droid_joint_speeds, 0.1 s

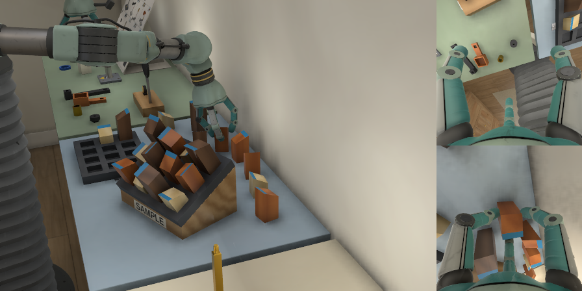R joints 86 37 -105 57 -117 77 -118, 667 -382 51, 21 -13 -97, 46 -86 21, 39, tips 0 -27 147, 25 16 147, -22 13 146. L joints 105 19 -92 104 -111 109 -41, 446 34 241, 0 0 -100, 0 -100 0, 142, tips 0 82 147, 71 -41 147, -71 -41 147. Torso joints 339. Base. Camera 5 -1627 681, 42 80 -43, 87 -48 -5

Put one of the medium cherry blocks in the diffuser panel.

[0.05, 0.03, -0.01, 0.05, 0.00, 0.04, 0.00, 0.83, 0.000, 0.000, 0.000, 0.000, -0.010, 0.004, 0.000, 0.000, 0.000, 0.00, 0.00, 0.00, 0.00, 0.00, 0.00, 0.00, 0.00, 0.000, 0.000, 0.000, 0.000, 0.000, 0.000, 0.000, 0.000, 0.000, 0.000, 0.000, 0.000, 0.00]
